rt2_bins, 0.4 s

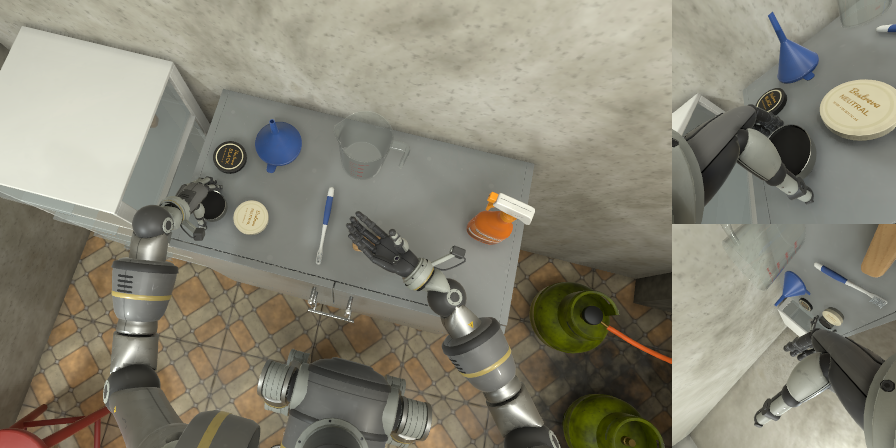R 539 49 239, 26 61 74, 30 68 -67, 81, tips 13 -11 103, 18 87 105, 3 89 105, -11 89 102, -23 85 87. L 540 425 20, 0 -15 -99, -100 0 0, 81, tips 12 12 103, 18 -90 104, 3 -91 105, -11 -91 101, -23 -88 86. Camera 331 70 1064, 23 6 -97, 25 -97 0

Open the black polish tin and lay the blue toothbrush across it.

0 128 128 128 128 128 128 0 128 128 128 128 128 128 128 128 128 128 128 128 128 128 128 128 128 169 128 128 128 0 128 128 128 128 128 128 128 128 128 128 128 128 128 128 128
